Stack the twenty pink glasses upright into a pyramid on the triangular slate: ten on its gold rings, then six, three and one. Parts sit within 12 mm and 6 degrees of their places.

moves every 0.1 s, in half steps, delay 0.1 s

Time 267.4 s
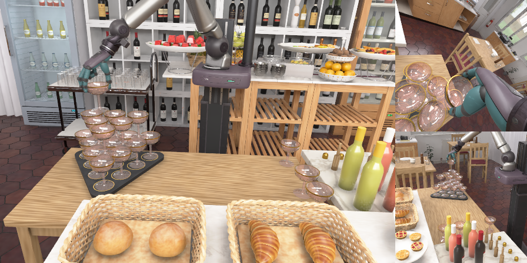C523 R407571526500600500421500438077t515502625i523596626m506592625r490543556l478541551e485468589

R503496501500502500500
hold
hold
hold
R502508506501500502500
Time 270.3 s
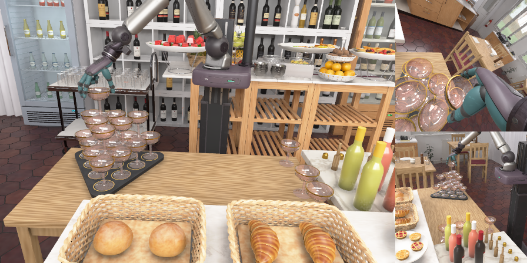C523 R408577527498600501421499439096t515488623i524606624m506607626r490540566l479539560e484470586

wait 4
R501490502
R501472502
R505454502
R511442502
R531444504500498500500
R554450504500494500500
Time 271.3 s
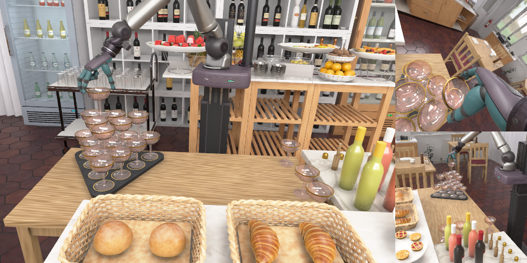C523 R408570527498600501421499439096t515488623i524606624m506607626r490540566l479539560e488467588

R584464505500490500500
R611480508499486498500
R629498511499484498500
R638516514499480498500
R642530514500478500500
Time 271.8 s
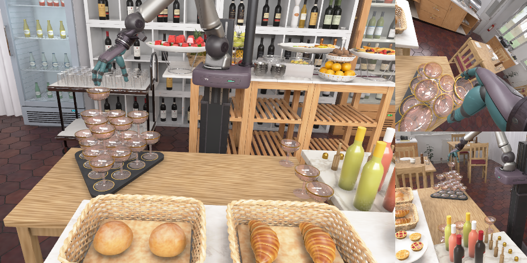C523 R427565528498600500426499433096t515488623i524606624m506607626r490540566l479539560e501459595

R643538516502476499500
R643542516502476499500
R641544517499474498500
R641546515499474498500
R641546515499472498500
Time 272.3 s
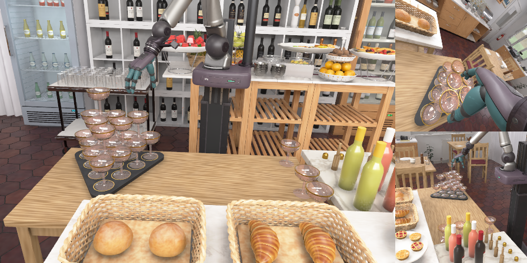C523 R453572530498600501437499423096t515488623i524606624m506607626r490540566l479539560e508456599

R641544515502470499500
R641544515502470499500
R640544513499470498500
R640544513499470498500
R640544513499470498500
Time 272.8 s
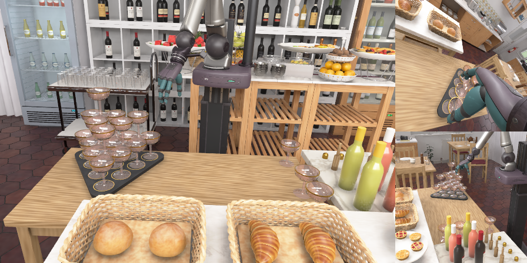C523 R484582533499600500456500410096t515488623i524606624m506607626r490540566l479539560e514455599

R641544515500470500500
R641544515500468500500
R641544515501468497500e518514447
R640544513501468497500e520518440
R640544513499470498500e525524432
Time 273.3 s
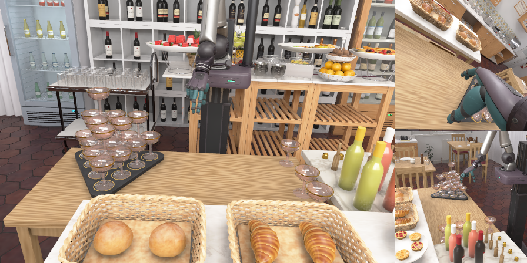C523 R510591535499600500474500403096t515488623i524606624m506607626r490540566l479539560e518456592

R640544513499470498500
R640542513500470500500
R640542513500470500500
R640542513500470500500
R640544513499470498500
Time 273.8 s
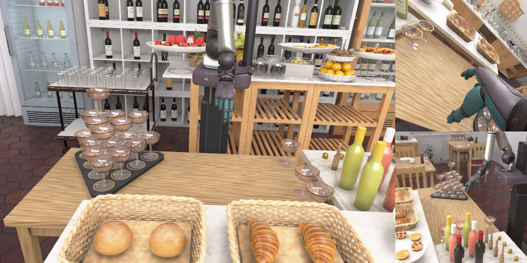C523 R542600537499600500497500400096t515488623i524606624m506607626r490540566l479539560e528463575

R640544513499472498500
R640544513499472498500
R641544515499474498500
R639544515499474498500
R638542514499476498500
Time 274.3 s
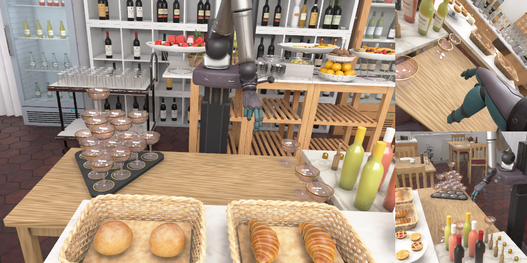C523 R568609538499600500515500401096t515488623i524606624m506607626r490540566l479539560e542471565

R635542512500478500500
R634542513500480500500
R625540512499482498500
R610536511499484498500
R585530508e550542491
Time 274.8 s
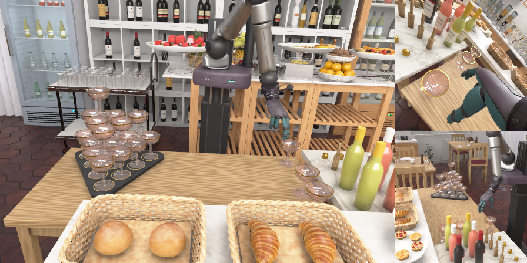C523 R595618540499600500530500405096t515488623i524606624m506607626r490540566l479539560e560482561

R564524507499494498500
R540518505
R520510504
hold
hold
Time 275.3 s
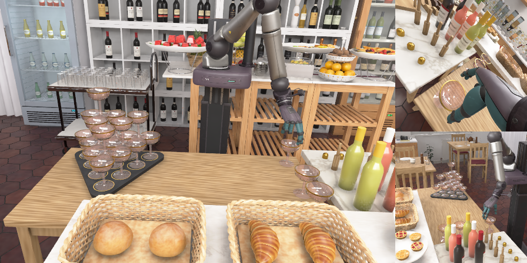C523 R609623541500600500535500406096t515488623i524606624m506607626r490540566l479539560e567488560

hold
hold
hold
R497498503
R495498504
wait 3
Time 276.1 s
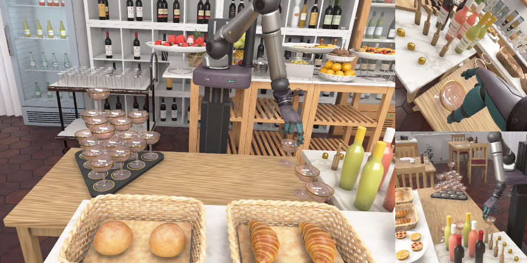C523 R609623541500600500535500406096t515488623i524606624m506607626r490540566l479539560e567488560

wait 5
R498516501
R496532501
R496544501
R498546501
R498540501500500500500
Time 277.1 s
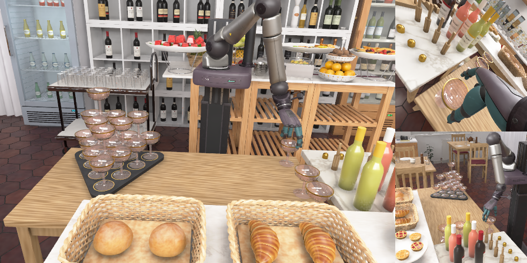C523 R608629541500600500535500406096t515488623i524606624m506607626r490540566l479539560e569494556

R498532501
hold
hold
hold
hold
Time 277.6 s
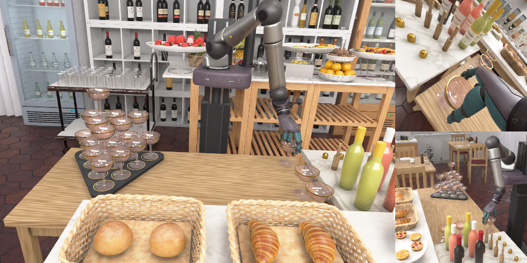C523 R608633541500600500535500406096t515488623i524606624m506607626r490540566l479539560e570498555

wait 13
Rt500511502i500491502m501495500
hold
Rt500509501i500493501m500496500
Rt500503500i500501500m500496500
Rt500499500m500496500
Rm500496500
Rm500496500
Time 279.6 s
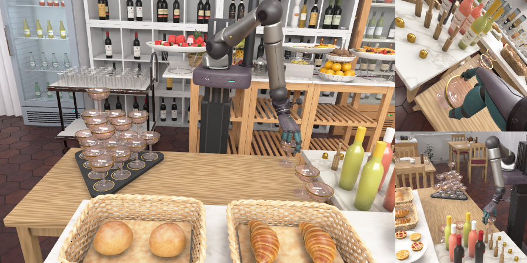C523 R608633541500600500535500406088t515496624i524600625m506599626r490540566l479539560e570498555

Rm500496500
Rm500495500
Rm500495500
Rm500495500
Rm500495500
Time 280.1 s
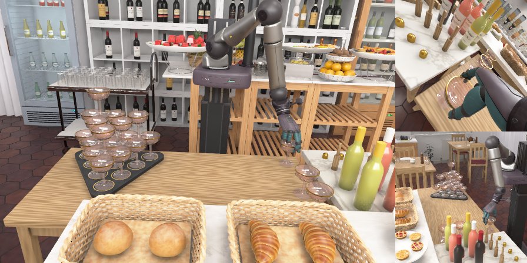C523 R608633541500600500535500406086t515495624i524600626m506592626r490540566l479539560e570498555

Rt500503501m500499500
Rt500512502i500496501m500497500r500500499l500500498
Rt501520501i500492501m500493499r500500497
Rt501522501i499490502m500489499l501500497
R496498501m500488499r500500497
R485488501t500517500i499490501m500486498r500500497l501501497
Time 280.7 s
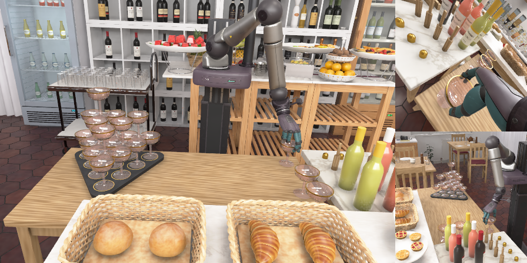C523 R608633541500600500535500406078t516501625i524598626m506592626r490540563l479539557e570498555

R468476500r500500497
R446460497500504500500m500487498r500500497l500500498
R424450495500508500500t499519501i500494501r500500497l500500498
R401442494500512500500
R383438492500516500500m500488499r499501498l500501498
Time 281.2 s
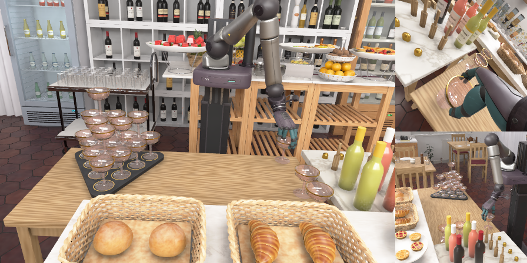C523 R601628540500600500533500406077t515501624i524595626m506590625r491540559l479540554e565493555

R370436492500518500500
R364436492500520500500
R361438491500522500500r500501499l500501499
R361438491500522500500
R361440491500524500500
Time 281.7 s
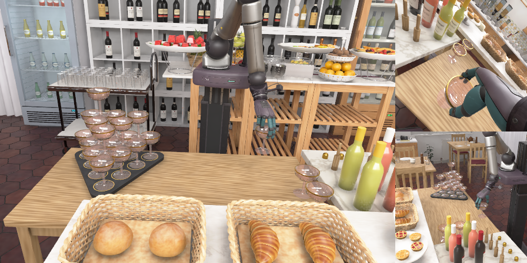C523 R573615538500600500520500402077t515501625i524596626m506591625r490541557l478541552e544476560

R361440491500524500500i499493501r500502499
R361440491500526500500
R361440491501526502500
R361442491501526502500
R359442492501528502500
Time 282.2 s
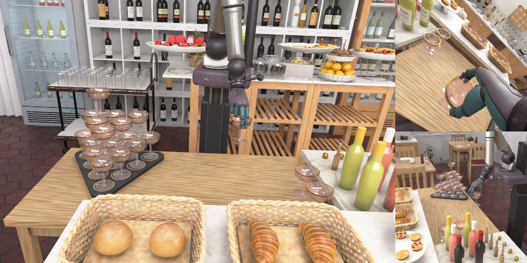C523 R546603536500600500502500400077t515501625i524596626m506591625r490543556l478542551e527464574

R359442492500528500500
R359442492500528500500
R359442492500528500500
R359442492498528501500t501518501
R359442492498528501500
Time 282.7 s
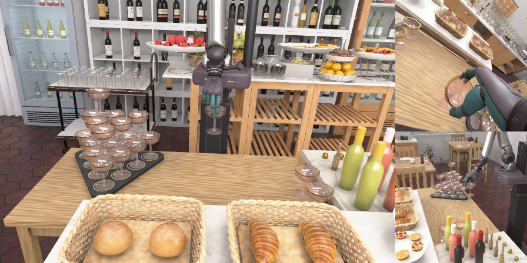C523 R518591533501600500483500401077t515501625i524596626m506591625r490543556l478542551e517456592

R359444490501528502500
R359444490501528502500
R357444490501528502500
R358444492500526500500
R357446490500526500500
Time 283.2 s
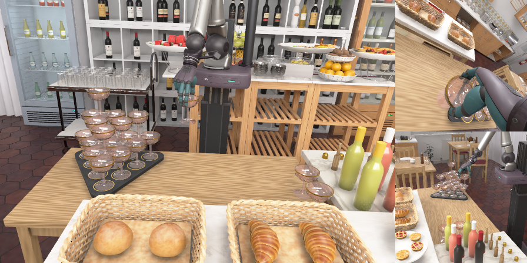C523 R492582531500600500466500406077t515501625i524596626m506591625r490543556l478542551e513455602

R355448491500524500500
R355452491498524501500
R355456491498524501500
R355462491499522503500
R357468490501520502500
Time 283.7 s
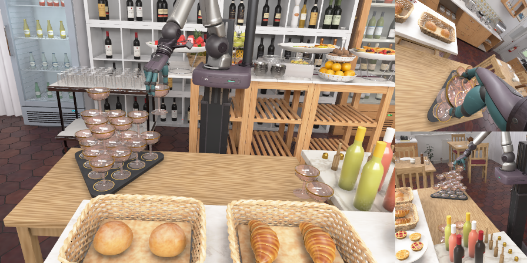C523 R463572529500600500450500413077t515501625i524596626m506591625r490543556l478542551e503456608

R361476491501518502500
R377488492500514500500
R397502496498512501500
R429514497
R457522498
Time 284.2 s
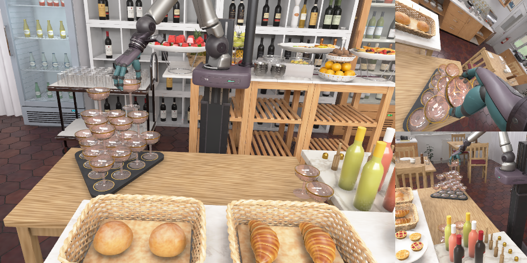C523 R434568527501600500440500420077t515501625i524596626m506591625r490543556l478542551e490461605

R479518501501502502500
hold
hold
hold
hold
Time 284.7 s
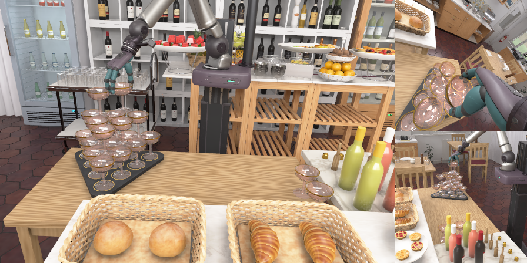C523 R430571527500600500439500421077t515501625i524596626m506591625r490543556l478542551e487463603

hold
R503496501
R504496501
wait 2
R503498503
hold
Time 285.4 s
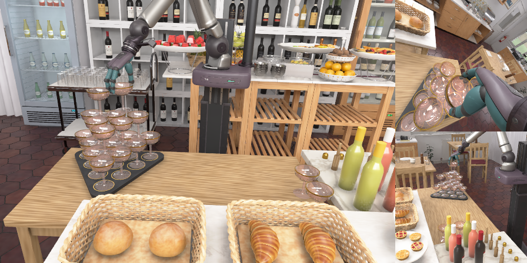C523 R431571527500600500439500421077t515501625i524596626m506591625r490543556l478542551e488463603

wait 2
R501506504
R501516504501500502500
R501524504
R503526501
R503522501
R501518502
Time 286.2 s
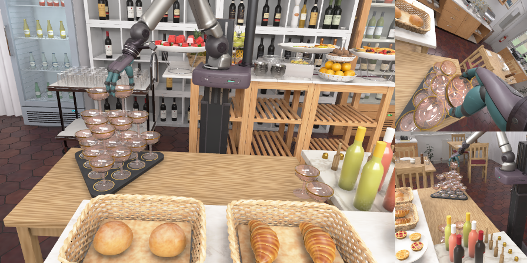C523 R431574527499600501439500421077t515501625i524596626m506591625r490543556l478542551e487463601

hold
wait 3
Rt500509501i499496501m500494500
Rt500499500i500499500m500499500
Rt500498500i500502500m500502500
Rt500497500i500501501m500504500
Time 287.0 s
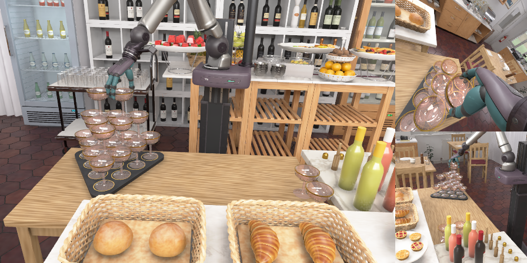C523 R431577527499600501439500421080t515498624i524596626m506592626r490543556l478542551e486464600

Rt500491499i500504500m500514500r500499502l500499501
Rt501490498i500505499m500514500r500497503l500498504
R503500503t501491498i500507498m500509500r500498506l500499503
Rt500497499i500505498m500502499r500499504l501499505
Ri500502499
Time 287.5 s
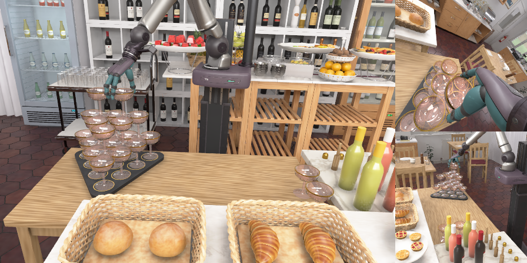C523 R431577527499600501439500421096t515487623i524604625m506606626r490540560l478540554e486464600

R501498502t500502501r500500502l501499504
Rr500500502l500500502
Rt500501500r500500502l500500502
Rr500500502
Rr500500502
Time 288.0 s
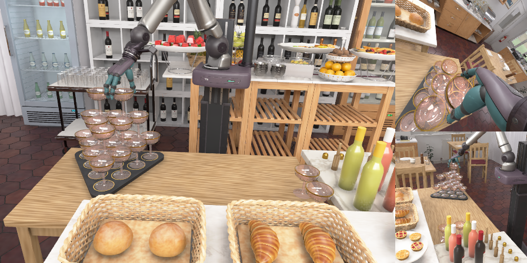C523 R431577527499600501439500421096t515488623i524606624m506606625r490540564l479539559e486464600

hold
hold
hold
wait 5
R501490502
R501474502
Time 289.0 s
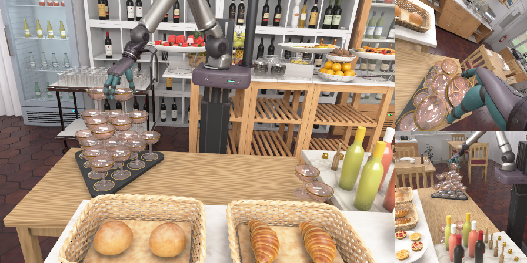C523 R431577527499600501439500421096t515488623i524606624m506606625r490540566l479539560e486464600

R505458502
R511444501500500500500
R528448497
R549458489500496500500
R579478483500492500500
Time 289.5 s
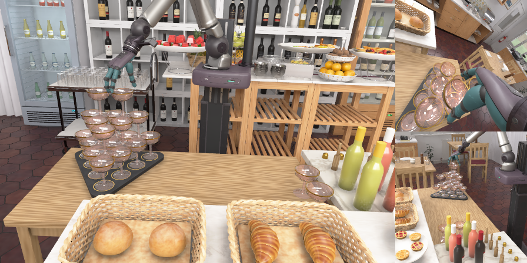C523 R432569527499600501439500421096t515488623i524606624m506606625r490540566l479539560e490461603

R602494477500486500500
R620508473500482500500
R631516469500480500500
R636524470499478498500
R638528469499476498500
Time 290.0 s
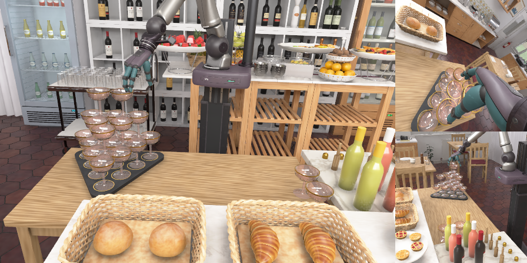C523 R452568522499600501446500416096t515488623i524606624m506606625r490540566l479539560e500458602

R638532469501474497500
R638534469502474499500
R635536468500474500500
R631538469500472500500
R627540471499472498500
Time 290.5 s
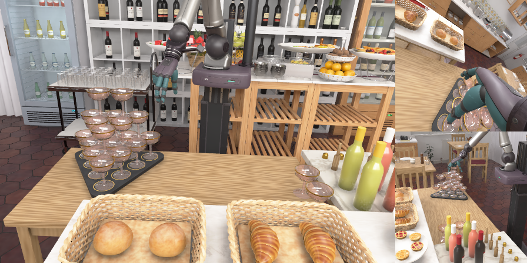C523 R482575514499600501463501407096t515488623i524606624m506606625r490540566l479539560e511457593

R624540472499472498500
R624542474499472498500
R628544473500470500500
R630546472500470500500
R631546469500468500500
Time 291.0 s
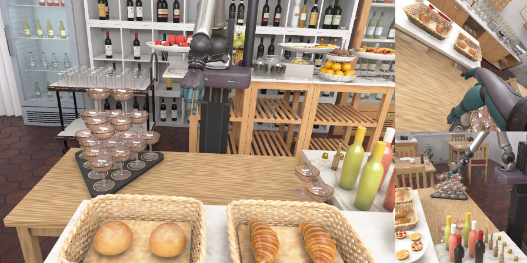C523 R505583508500600501481501402096t515488623i524606624m506606625r490540566l479539560e518459585

R631546469499468498500
R631546469499468498500
R632548471497468499500
R632548471498470501500
R632548471498470501500
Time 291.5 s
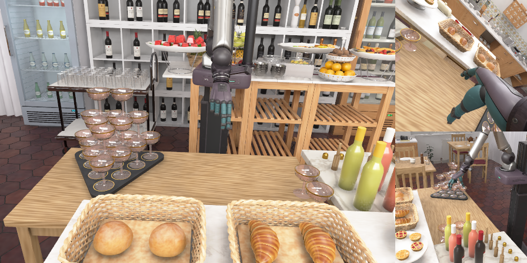C523 R532593501500600501503501400096t515488623i524606624m506606625r490540566l479539560e528465573

R630548472500470500500
R629548470499470498500
R629548470499470498500
R629548470499472498500
R630548472499474498500
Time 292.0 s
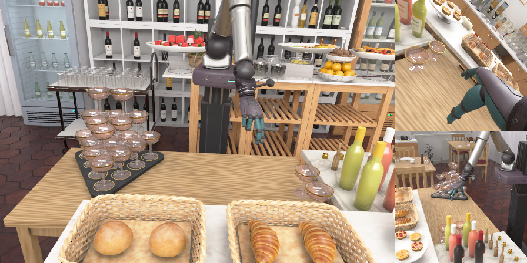C523 R561604494499600501526501403096t515488623i524606624m506606625r490540566l479539560e542476560

R630550472499474498500
R630550472499476498500
R627550471497476499500
R624548472497478499500
R614546475498482501500
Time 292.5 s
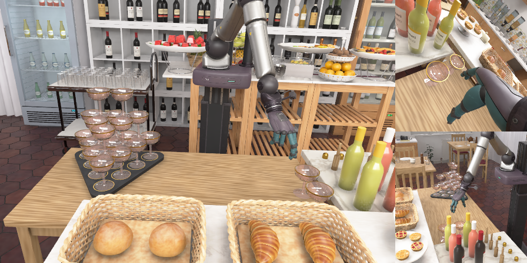C523 R588614487500600500543500410096t515488623i524606624m506606625r490540566l479539560e555489552

R598540479500486500500
R579534483500490500500
R557526487
R536518494
hold
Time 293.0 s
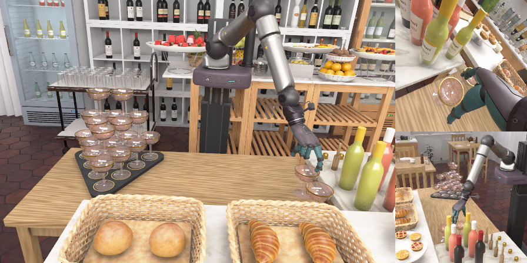C523 R606622482499600501550501414096t515488623i524606624m506606625r490540566l479539560e563499549

R506502500
hold
hold
R499498503
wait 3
R496498501
hold
hold
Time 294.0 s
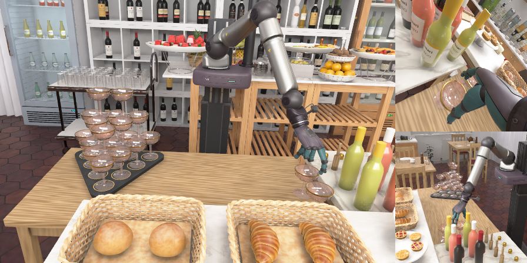C523 R607623482500600500550501414096t515488623i524606624m506606625r490540566l479539560e564500549

R497498503
hold
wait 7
R499514503
R496530501
R496542501
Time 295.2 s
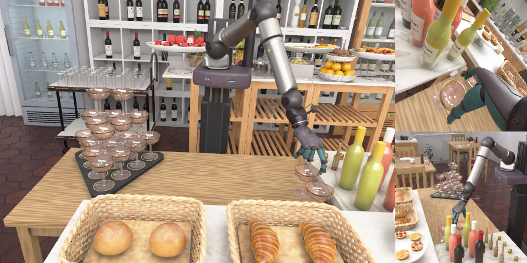C523 R607624482500600500550500414096t515488623i524606624m506606625r490540566l479539560e564500549

R496544501
R499538503
R499530503
R499518503
hold
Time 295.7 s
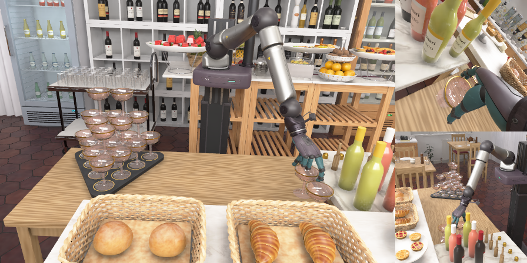C523 R607632482500600500550501414096t515488623i524606624m506606625r490540566l479539560e565507547

hold
R499498503
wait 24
Rt500508502i500492502m500494501
Ri500490502
Rt500505501i500492501m500495500
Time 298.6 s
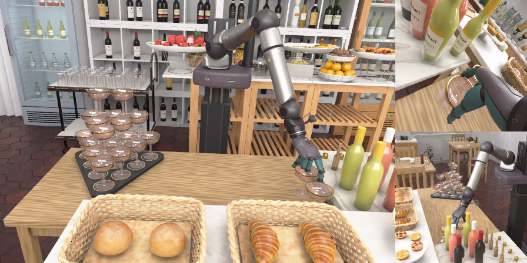C523 R607633482500600500550501414096t515491623i524601625m506603625r490540566l479539560e566508547

Rt500500501i499500500m500496500
Rm500496500
Rm500495500
Rt500499500m500496500
Rm500495500
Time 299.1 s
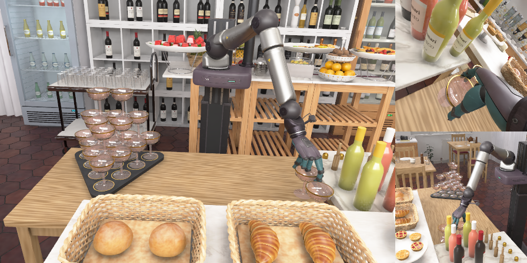C523 R607633482500600500550501414091t515493624i523601625m506597626r490540566l479539560e566508547

Rm500495500
Rt500505501i500497501m500499500
Rt500513503i500493502m500496500r500500498l500500498
Rt500520503i500490501m500492499r500500497l501500497
R497496503t500518502i500490501m500490499r500500497
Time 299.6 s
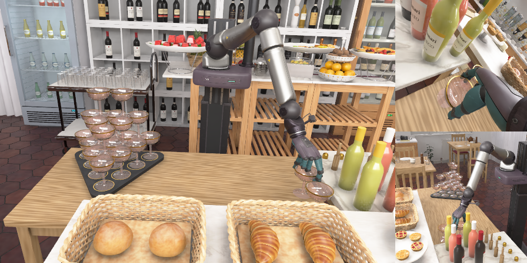C523 R607633482500600500550501414085t515495625i523598626m506593626r490540565l479539559e566508547

R487488505t501518502m500489499r500500497l501501497
R473476507m500488499r500500497
R448462509497506499500t500515502r500500497l500500498
R427454515499512498500r500500497l500500498
R401448519500518500500
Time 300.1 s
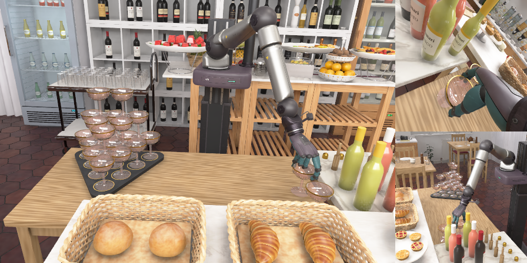C523 R603631483500600500550500413081t515498626i524595626m506593625r490540560l479540555e563504547

R383446523500524500500r500501498l500501498
R369446526500528500500
R363446526500532500500
R361446525500534500500r499501499l500501498
R360446523500536500500
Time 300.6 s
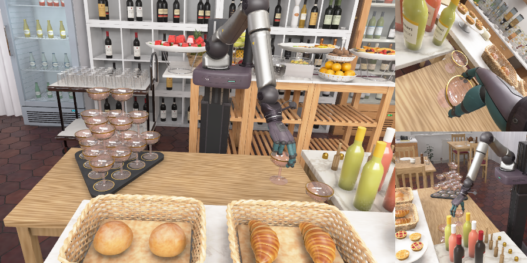C523 R578619488500600500533500405081t515497626i524595626m506593625r490541557l479541552e553488552

R358448524500538500500
R360448523500540500500r500501499
R360450523501542502500
R360450523501544502500
R360450523501544502500
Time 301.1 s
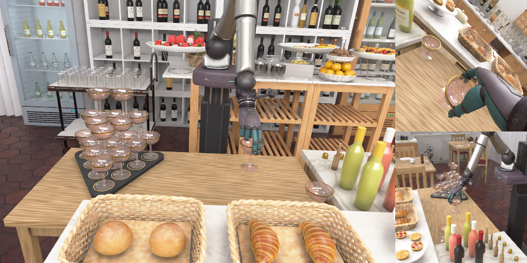C523 R550609492500600500505500400081t515497626i524595626m506593625r490542556l478542551e544477559

R359448521500544500500
R359448519500544500500
R359448519500546500500
R359448519500546500500
R359446519500546500500
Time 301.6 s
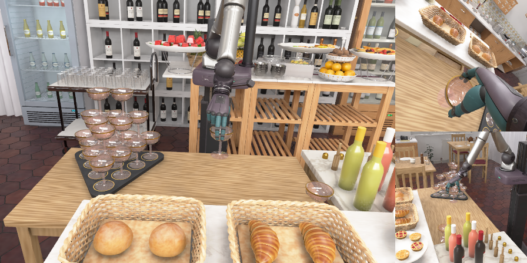C523 R524600495500600500477500403081t515497626i524595626m506593625r490542556l478542551e539471564

R358446517500546500500
R358448517500546500500
R359446515500546500500
R360446512500546500500
R360444510501544502500
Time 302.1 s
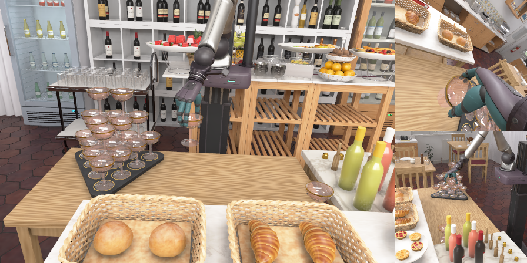C523 R493589499500600500445500417081t515497626i524595626m506593625r490542556l478542551e534467570

R360444510501544502500
R360444510501542502500
R360444510500542500500
R361444508500540500500
R360444506500538500500e464516476
